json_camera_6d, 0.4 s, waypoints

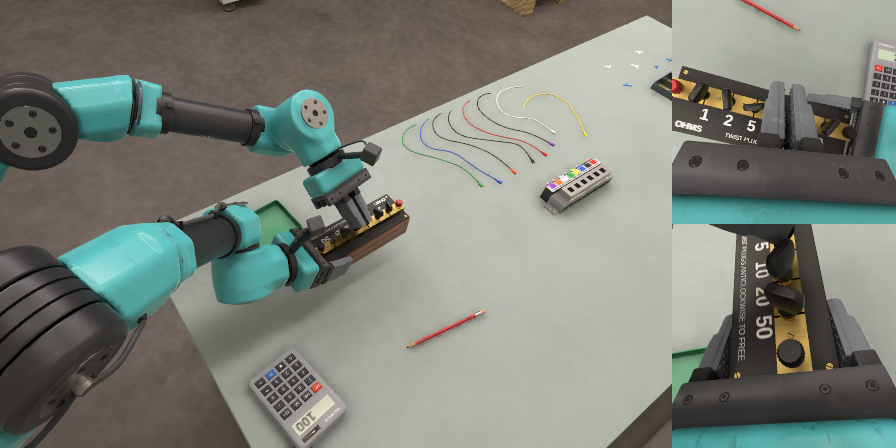R -12 48 868, 71 -16 69, 60 66 -46, 70. L 38 -9 827, 49 85 20, -72 53 -46, 5. Camera 821, 6 -61 -79
{"right": {"position": [-0.012, 0.048, 0.868], "rotation": [0.378, -0.737, -0.561, 0.596, 0.657, -0.461], "gripper": 0.070}, "left": {"position": [0.038, -0.009, 0.827], "rotation": [0.494, -0.085, -0.865, -0.715, 0.527, -0.460], "gripper": 0.005}}

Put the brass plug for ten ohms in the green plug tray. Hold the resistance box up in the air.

{"right": {"position": [-0.012, 0.047, 0.868], "rotation": [0.372, -0.736, -0.566, 0.596, 0.657, -0.462], "gripper": 0.060}, "left": {"position": [0.039, -0.010, 0.827], "rotation": [0.598, -0.188, -0.779, -0.505, 0.667, -0.548], "gripper": 0.000}}
